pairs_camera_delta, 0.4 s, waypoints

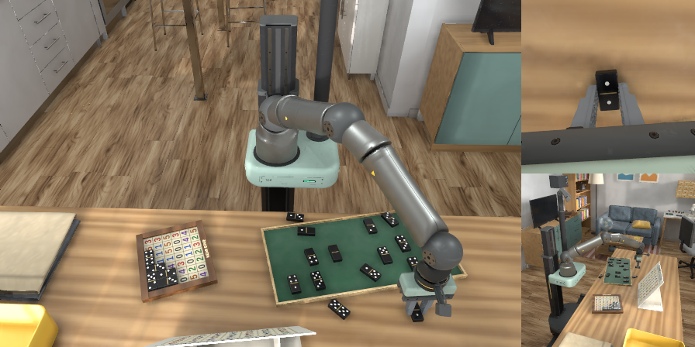R 372 324 968, 2 75 66, -100 5 -2, 24. Base. Camera 912, -3 -75 -66

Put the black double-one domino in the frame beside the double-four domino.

position x=-24 y=-30 z=-19 rotation rx=-0.1 ry=-0.2 rz=-0.2 grip=-8
